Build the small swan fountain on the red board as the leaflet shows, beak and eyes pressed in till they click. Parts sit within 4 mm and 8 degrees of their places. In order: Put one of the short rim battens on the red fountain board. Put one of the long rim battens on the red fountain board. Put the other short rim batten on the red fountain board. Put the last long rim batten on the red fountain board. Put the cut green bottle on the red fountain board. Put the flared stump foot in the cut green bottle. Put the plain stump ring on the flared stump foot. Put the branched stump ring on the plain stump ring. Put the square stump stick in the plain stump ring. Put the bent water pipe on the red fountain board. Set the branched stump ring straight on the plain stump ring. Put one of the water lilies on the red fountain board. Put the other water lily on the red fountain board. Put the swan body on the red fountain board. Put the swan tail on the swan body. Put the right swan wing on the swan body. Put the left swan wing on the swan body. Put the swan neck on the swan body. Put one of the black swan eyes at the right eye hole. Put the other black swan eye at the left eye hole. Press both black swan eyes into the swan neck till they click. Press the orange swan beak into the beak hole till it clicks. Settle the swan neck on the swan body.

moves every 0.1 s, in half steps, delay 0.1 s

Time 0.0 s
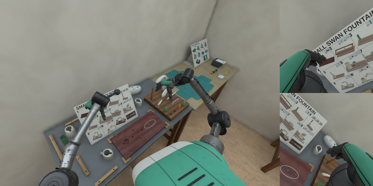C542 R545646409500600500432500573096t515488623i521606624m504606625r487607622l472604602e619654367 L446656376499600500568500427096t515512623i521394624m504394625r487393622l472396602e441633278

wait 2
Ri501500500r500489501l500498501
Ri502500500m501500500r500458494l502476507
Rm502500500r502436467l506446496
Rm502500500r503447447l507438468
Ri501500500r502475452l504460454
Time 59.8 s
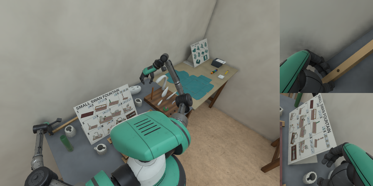C542 R519654449500600499400500495031t515523625i523569625m506570625r490540566l479539560e583666415 L345728384500600501566501425013t516469624i524440625m506442625r490458556l478459551e403673291

Le498474502
L496508496t497488497r499499499e498470502
Le498470504
Le500472504
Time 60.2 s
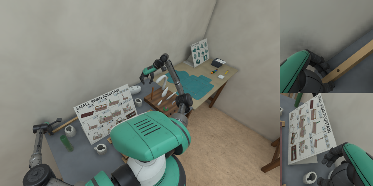C542 R519654449500600499400500495031t515523625i523569625m506570625r490540566l479539560e584666415 L345728384500600501567501425013t516469625i524440625m506442625r490457556l478458551e402668292

Le502472506
Le504472508
Le504472510
Le504476510
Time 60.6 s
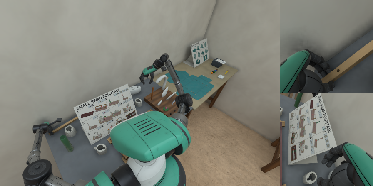C542 R519654449500600499400500495031t515523625i523569625m506570625r490540566l479539560e583666415 L345728383500600501567501425013t516469625i524440625m506442625r490457556l478458551e403662294

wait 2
Lt497489497
Lt498495499i500502500m500503499
Lt500501500i500499500m500499500
Li500499500
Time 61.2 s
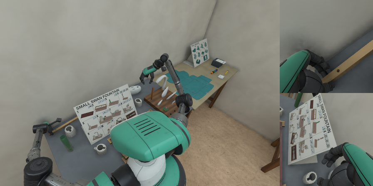C542 R519654449500600499400500495031t515523625i523569625m506570625r490540566l479539560e583666415 L345728383500600501567501425014t516470625i524439625m506441626r490457556l478458551e403659295

L498508496t500502500i500498500m500498500
Lt499503500i500498500m500498500
Lt499505500i500496500m500496500
Lt498510500i500493500m500489500r500502504l501501504
Lt498510500m500488499r500501504l500501503
Lt498511500i500495500m500489499r500502507l501502506
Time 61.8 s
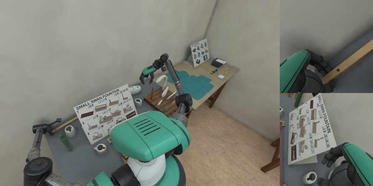C542 R519654449500600499400500495031t515523625i523569625m506570625r490540566l479539560e583666415 L345729383499600501567501425020t517471624i524435625m506436625r490458556l478459551e403659295

Lt498508500i500497500l500501503
Lm500498501r500500504l500500503
Lt499501501m500500501r500500504l501500503
Lt500497500i500500501m500499500
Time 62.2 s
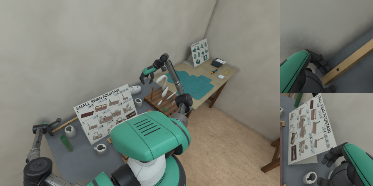C542 R519654449500600499400500495031t515523625i523569625m506570625r490540566l479539560e583666415 L345729383499600501567501425034t515479623i524431625m506428624r490460563l478460557e403659295

L498504498t500492500i500503500m500502500r501500500l501500500
L500488498t501487498i499506499m500503499r500500497l500500497
L500464498m500504499l501500497
L510452510502500498500t500504501i500498500m500501501r500500502l500500502
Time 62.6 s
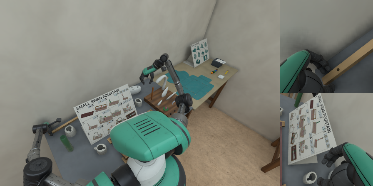C542 R519654449501600499400500495031t515523625i523569625m506570625r490540566l478539560e583666415 L345728383500600500567501425026t515473624i524433625m506429625r490459564l479460558e403658294

L529458523504500496500r500500502l500501503e504476504
L549476541506500494500r500500502l500500502e506480514
L566490558508500490500r500500501l500500501e511488522
L574502564510500488500t500501500e511496526
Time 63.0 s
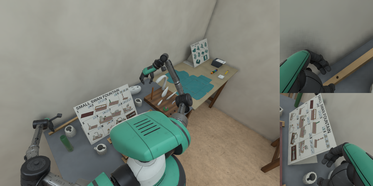C542 R519654449500600499400500495031t515523625i523569625m506570625r490540566l478539560e584666415 L350719388502600503567501425030t515475624i523431625m506430626r490459565l479461559e404653295

L576498566510500490500e513494528
L576498566510500490500e515498532
L576500564510500488500e515504534
L566504556510500490500e513506534
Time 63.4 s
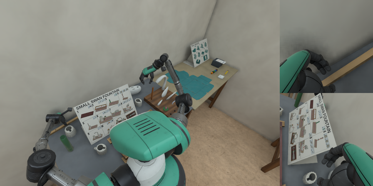C542 R519654449501600499400501495031t515523625i523569625m506570625r490540566l479539560e583666415 L367720403510599510567501426030t515476624i523431625m506430626r490459566l479461559e406652302

L549510543508500492500e513504526
L529512525e508506516
hold
L502500500
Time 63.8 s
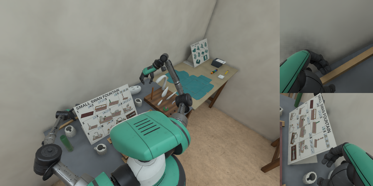C542 R519654449501600499400500495031t515523625i523569625m506570625r490540566l479539560e583666415 L378721412516597515567500426030t515476624i523431625m506430626r490459566l479461559e409653307

hold
L500500498t500499500m500501500
L486500486500500502500
L467498471500498504500
